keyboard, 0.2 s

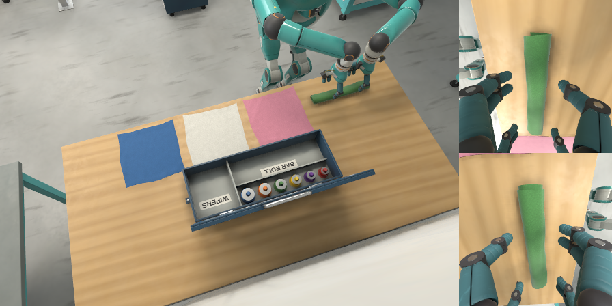R 439 1111 786, -1 100 0, -28 -1 96, 75, tips 0 -47 145, 12 45 146, -12 46 147. L 560 1111 825, 1 100 -1, 28 -1 -96, 75, tips 0 47 146, 12 -45 146, -12 -46 146. Base. Camera 1180, -2 92 39, 100 2 0

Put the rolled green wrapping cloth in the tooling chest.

R> f9 s1 x1 L> f9 s1
